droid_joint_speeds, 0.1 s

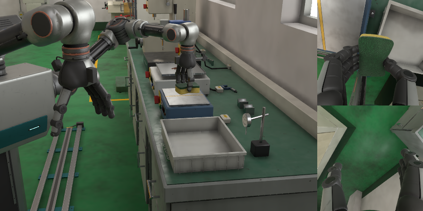R joints 128 1 -139 23 -34 110 105, 659 -123 363, 0 0 -100, 0 100 0, 126, tips 0 -75 145, 23 74 147, 0 74 147, -23 74 147. L joints 3 118 1 96 119 -91 152, 429 646 213, 0 0 -100, 83 -56 0, 44, tips 0 34 145, 23 -27 147, 0 -28 147, -23 -28 147. Torso joints 532. Base. Camera 1303 -636 696, -59 73 -35, 78 63 0

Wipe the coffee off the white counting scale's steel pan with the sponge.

[-0.01, -0.01, 0.00, -0.02, 0.00, 0.01, -0.01, 0.00, 0.000, 0.000, 0.000, 0.000, 0.000, 0.000, 0.000, 0.000, 0.000, 0.000, 0.000, 0.000, 0.79, -0.06, -0.72, -0.04, -0.15, -0.20, -0.31, 0.77, 0.000, 0.000, 0.000, 0.000, 0.000, 0.000, 0.000, 0.000, 0.000, 0.000, 0.000, 0.000, 0.000, 0.000, 0.000, 0.00]
